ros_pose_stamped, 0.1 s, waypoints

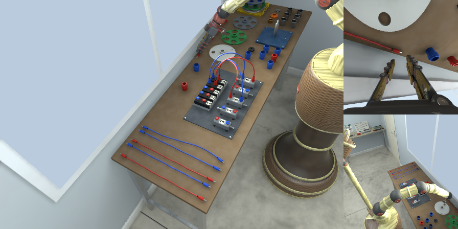R 834 -226 924, 49 29 -82, -34 93 12, 36. Base. Camera 470 1159 2012, 27 -57 -78, -95 -30 -11
pose: {position: {x: 0.8345, y: -0.2260, z: 0.9240}, orientation: {x: -0.149, y: 0.942, z: 0.110, w: 0.280}}
gripper: {position: 0.0363}
base: {forward: 0.0000, left: 0.0000, turn_left: 0.000}

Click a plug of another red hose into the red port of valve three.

pose: {position: {x: 0.8347, y: -0.2252, z: 0.9231}, orientation: {x: -0.149, y: 0.942, z: 0.110, w: 0.280}}
base: {forward: -0.0002, left: -0.0007, turn_left: 0.000}
